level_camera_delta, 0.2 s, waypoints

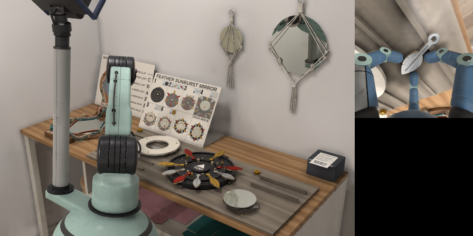R -262 928 1829, 1 100 0, -96 1 27, 42, tips 0 -29 133, 25 14 133, -25 14 132. Base. Camera 950, -1 38 92, 100 2 0

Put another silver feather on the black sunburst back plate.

R500500500500500500489t500507500i495498500m504498500
